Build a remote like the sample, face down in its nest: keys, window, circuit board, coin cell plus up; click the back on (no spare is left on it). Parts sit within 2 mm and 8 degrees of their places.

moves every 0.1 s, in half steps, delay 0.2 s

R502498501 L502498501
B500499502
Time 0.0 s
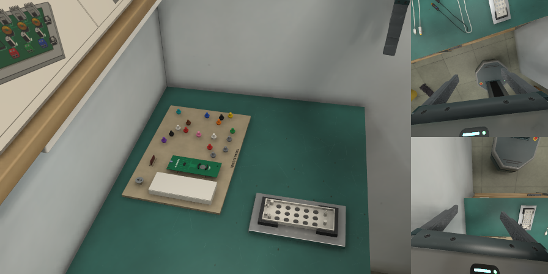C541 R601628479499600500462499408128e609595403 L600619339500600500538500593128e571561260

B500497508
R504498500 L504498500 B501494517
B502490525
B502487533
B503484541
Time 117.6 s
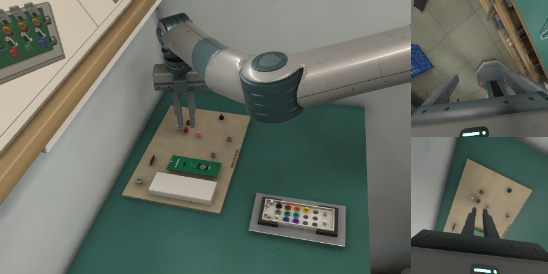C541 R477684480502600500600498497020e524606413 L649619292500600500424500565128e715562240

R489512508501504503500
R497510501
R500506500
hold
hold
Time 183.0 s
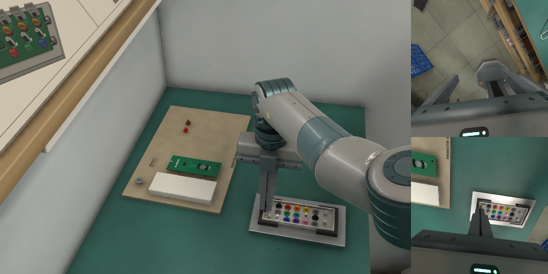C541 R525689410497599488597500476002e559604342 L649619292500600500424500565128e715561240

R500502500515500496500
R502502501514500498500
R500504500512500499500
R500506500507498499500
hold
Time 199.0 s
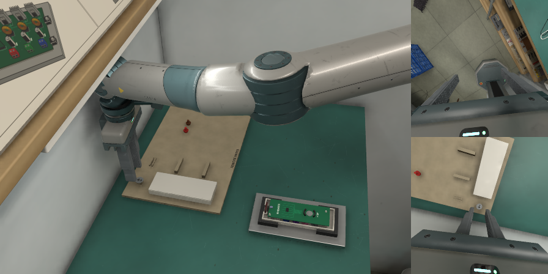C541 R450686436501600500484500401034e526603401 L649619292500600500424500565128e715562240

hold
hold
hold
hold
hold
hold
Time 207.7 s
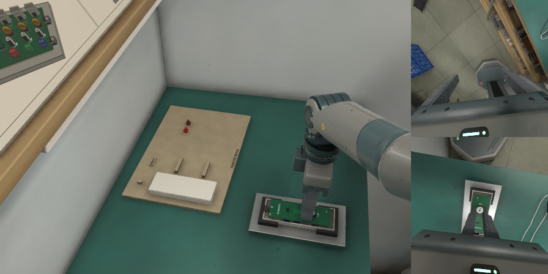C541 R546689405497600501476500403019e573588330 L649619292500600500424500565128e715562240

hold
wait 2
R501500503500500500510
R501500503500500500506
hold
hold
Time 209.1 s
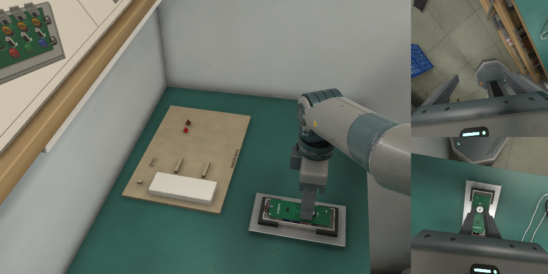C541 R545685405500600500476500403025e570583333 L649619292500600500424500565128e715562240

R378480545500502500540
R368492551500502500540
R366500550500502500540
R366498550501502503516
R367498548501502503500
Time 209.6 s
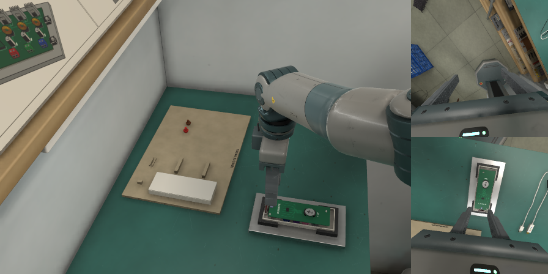C541 R525679412501600500476500403064e558578342 L649619292500600500424500565128e715561240

R367498548
R370500547
R375504545499502502500
R389510539
R418518531
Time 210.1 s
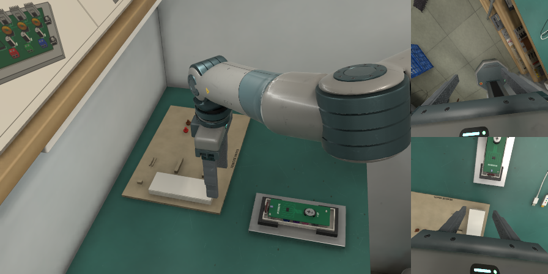C541 R496679422501600500475500403080e543583359 L649619292500600500424500565128e715561240

R446522518
R473522509
R490518502
R499512502
R501506498
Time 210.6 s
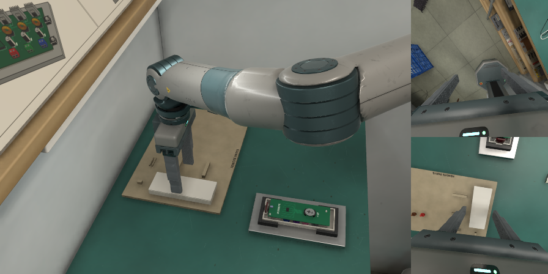C541 R479684429501600500474500403080e535589372 L649619292500600500424500565128e715561240

R502502501
hold
hold
hold
hold
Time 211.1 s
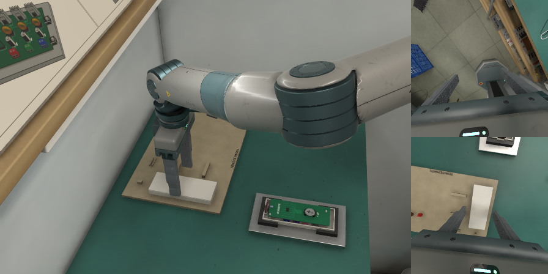C541 R478685429500600500474500404080e535590372 L649619292500600500424500565128e715561240

R503498499
R504496497
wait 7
R504508500500500500488
R504518502
R504528502
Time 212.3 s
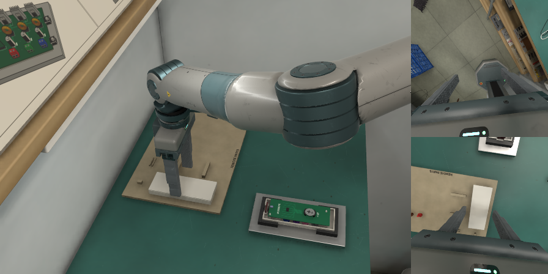C541 R479685428500600500474500404080e535590372 L649619292500600500424500565128e715561240

R502528501501502503500
R500522500
R503516499
R502508501500500500500
R504504502
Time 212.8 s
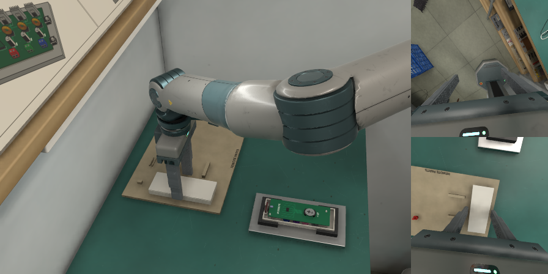C541 R479691428500600500473500404068e535594372 L649619292500600500424500565128e715561240

R502500501
hold
hold
R503498499500500500479
hold
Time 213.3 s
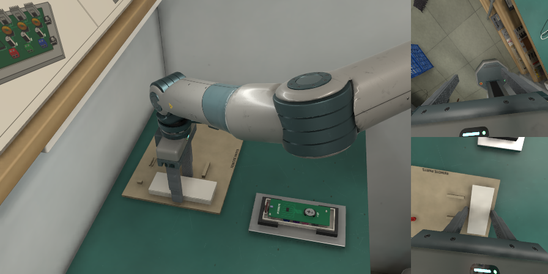C541 R479692429500600500473500404068e535595372 L649619292500600500424500565128e715561240

hold
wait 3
R502480501
R506460501
R526434493497500501500
R553422484495498502500
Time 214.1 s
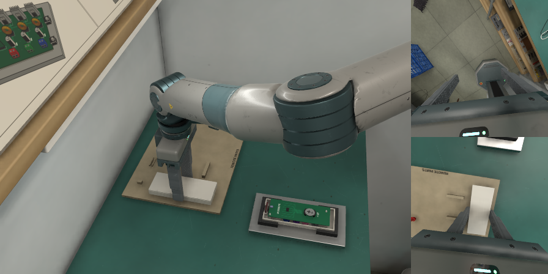C541 R479692428500600500473500404058e535594372 L649619292500600500424500565128e715561240

R586434471493498501500e533432447
R612458462493498501500e542444438
R631484455493498501500e549458433
R637494454493498501500e554464431
R638498454492498498500
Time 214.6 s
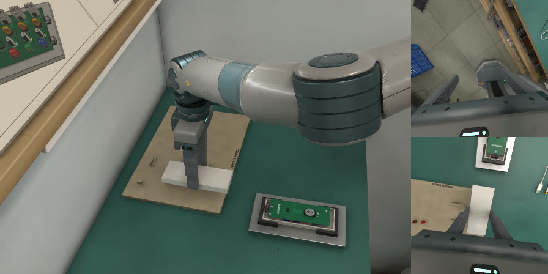C541 R490679424498600496474496404058e540582364 L649619292500600500424500565128e715561240

R638498454492498498500
R636498455492498498500
R634500454491498500500
R628502458491498500500
R614506463
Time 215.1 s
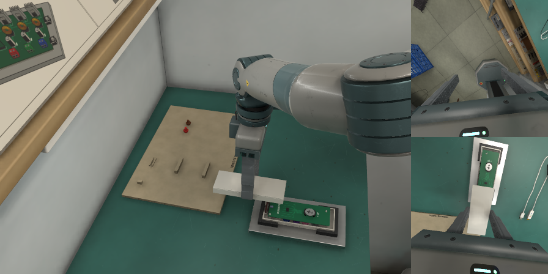C541 R522678413496599490475490404058e553574348 L649619292500600500424500565128e715562240

R587512474
R557516484
R530518493498500499500
R513516497
R504514500498500499500
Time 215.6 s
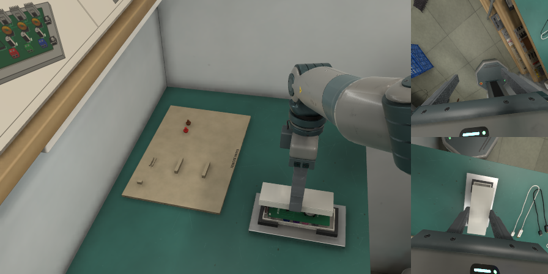C541 R542680407496599487476487404058e560576342 L649619292500600500424500565128e715562240

R501508503
hold
hold
hold
hold
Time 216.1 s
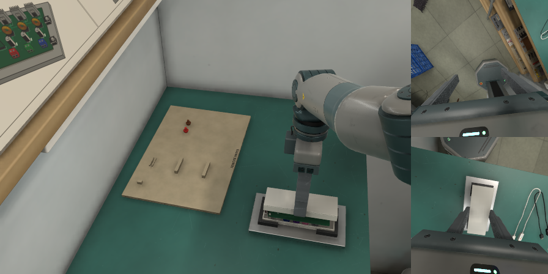C541 R542683406497599486476486404058e559578342 L649619292500600500424500565128e715562240

hold
R499500502
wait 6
R501506503
R501514503
R501518503
R501514503
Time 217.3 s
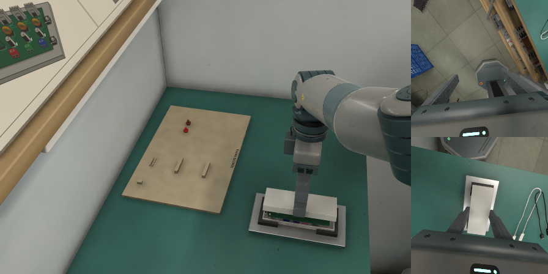C541 R542684406497599486476486404058e559578342 L649619292500600500424500565128e715562240

hold
R502502501
R501500498503500499500
R500502496507500499500
R500502496513500497500
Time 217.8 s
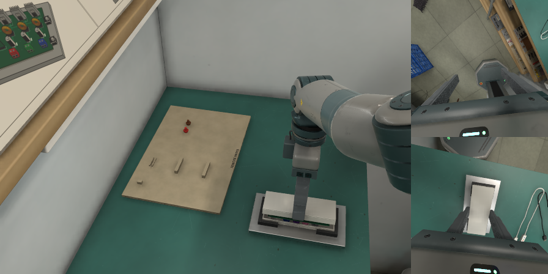C541 R542686406497599487476486404058e558581342 L649619292500600500424500565128e715562240

R500502496515500496500
R501502498517500497500
R500502500517500497500
R500500500512500499500
hold
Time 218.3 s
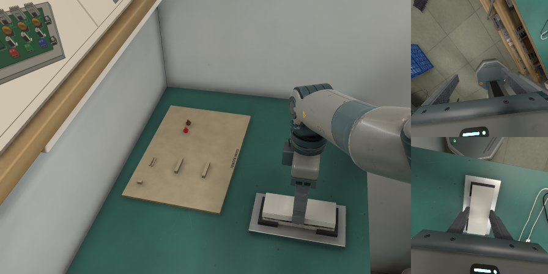C541 R542687405499600497476497403058e566582336 L649619292500600500424500565128e715562240

hold
R501500503
hold
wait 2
R501500503
R503502504
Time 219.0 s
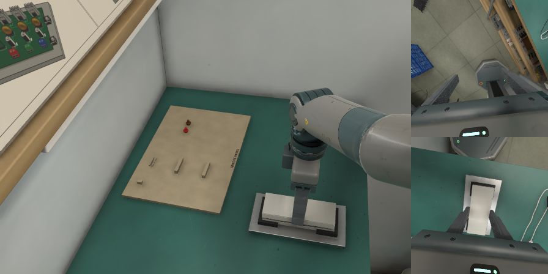C541 R542687405499600500476500403058e568582334 L649619292500600500424500565128e715562240

R503504504
R503504504
R503504504
hold
R502502501
hold
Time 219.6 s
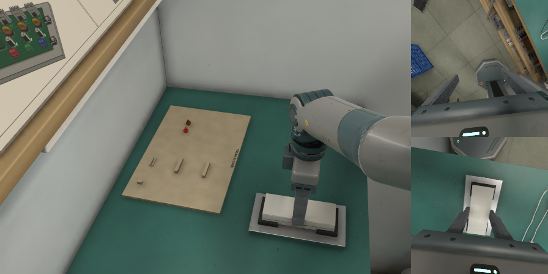C541 R542688406499600500476500403058e567583334 L649619292500600500424500565128e715562240

hold
R502506501
R501510503
R501512503
R501516503
R501518503
R502522501
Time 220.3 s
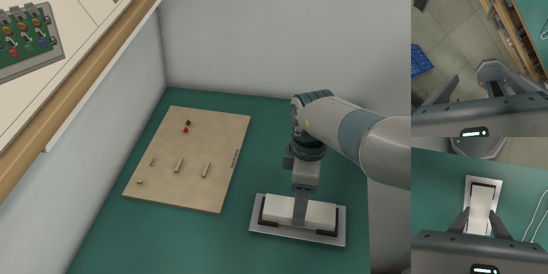C541 R542688406499600500476500403058e567583334 L649619292500600500424500565128e715562240

hold
hold
hold
R501514503
R501510503
R501504503
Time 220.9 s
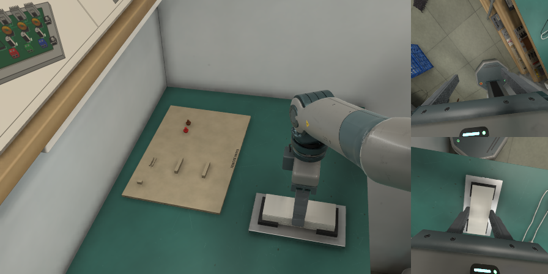C541 R542688406499600500476500403058e568584334 L649619292500600500424500565128e715562240

R501500503
R501496503
R501494503e500490500
Re500490500
R502494501
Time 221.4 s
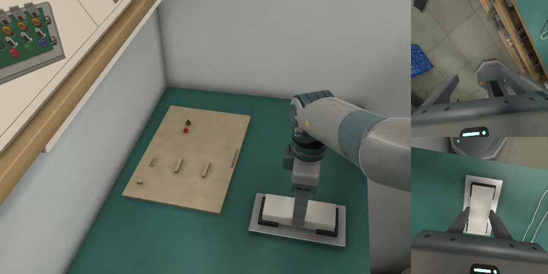C541 R542688406499600500476500403058e568583334 L649619292500600500424500565128e715562240

R502498501
R502500501
R501504503
R501504503
R501504503
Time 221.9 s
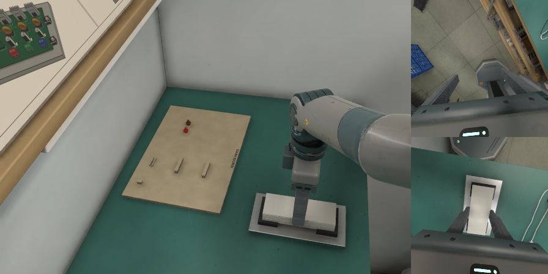C541 R542688406499600500476500403058e567582335 L649619292500600500424500565128e715562240

hold
hold
R502502501500500500514
hold
hold
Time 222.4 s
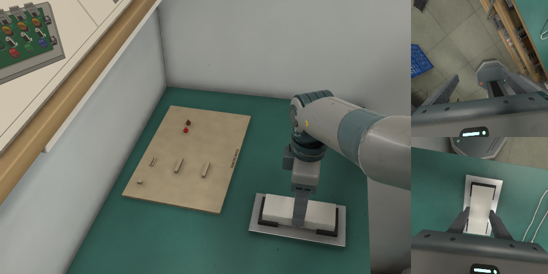C541 R542688406499600500476500403058e567583335 L649619292500600500424500565128e715562240

hold
R501490503
R501478503
R501452503
R501424503
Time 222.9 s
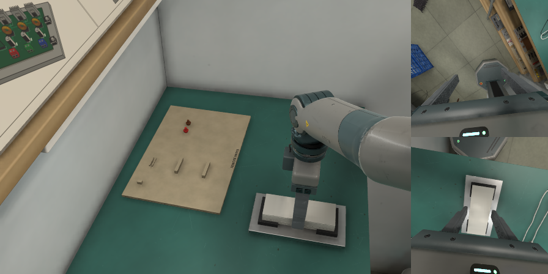C541 R542687406499600500476500403072e568582334 L649619292500600500424500565128e715562240

R503398508
R505384516e512400512
R506390523
R506406528
R506430525
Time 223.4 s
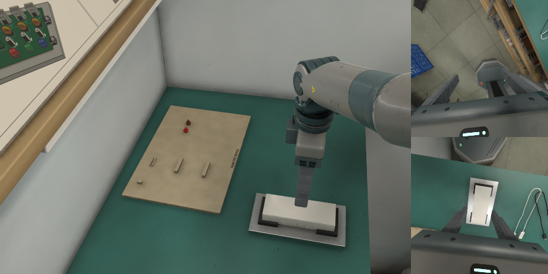C541 R543670407499600500476500403072e570569335 L649619292500600500424500565128e715562240

R504448520
R505466513
R505478509
R503486508
R502490505
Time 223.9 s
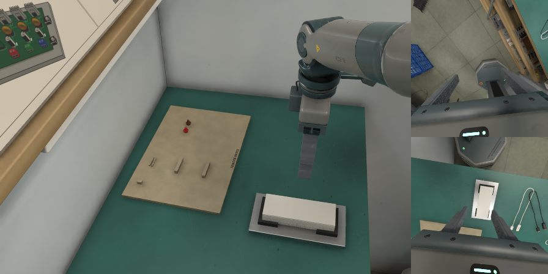C541 R544656411499600500476500403072e571556338 L649619292500600500424500565128e715561240

hold
hold
hold
hold
hold
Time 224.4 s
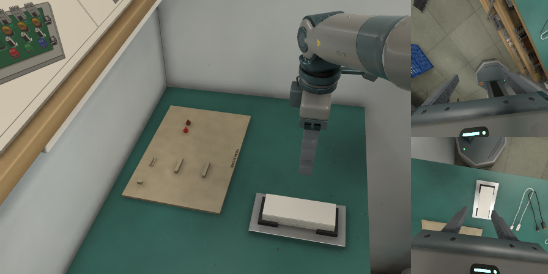C541 R544655412499600500476500403072e571555339 L649619292500600500424500565128e715561240

hold
hold
hold
hold
hold
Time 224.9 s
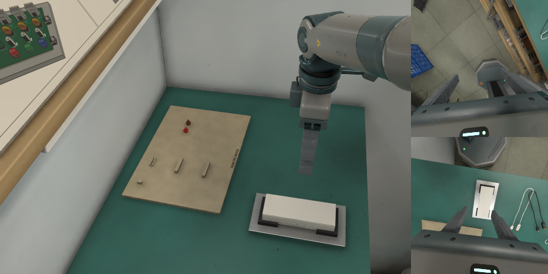C541 R544655412499600500476500403072e571555339 L649619292500600500424500565128e715561240

done
